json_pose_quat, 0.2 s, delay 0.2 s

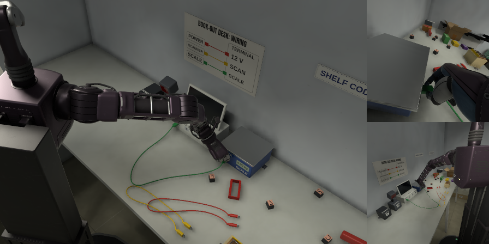R 349 -583 49, 27 -26 -93, -74 -67 -3, 0, tips 2 35 101, 13 54 106, 6 38 52, -8 36 47, -18 35 43. Base. Camera -633 -558 1139, 73 12 -68, 17 -99 1
{"arm": {"position": [0.349, -0.583, 0.049], "rotation": [0.065, 0.896, -0.400, 0.181], "gripper": 0.000, "thumb": [0.002, 0.035, 0.101], "index": [0.013, 0.054, 0.106], "middle": [0.006, 0.038, 0.052], "ring": [-0.008, 0.036, 0.047], "little": [-0.018, 0.035, 0.043]}, "base": [0.000, 0.000, 0.000]}

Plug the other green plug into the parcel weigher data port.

{"arm": {"position": [0.356, -0.582, 0.049], "rotation": [0.063, 0.897, -0.397, 0.182], "thumb": [0.013, 0.058, 0.089], "index": [0.019, 0.023, 0.091], "ring": [-0.008, 0.035, 0.047]}, "base": [0.000, 0.000, 0.001]}
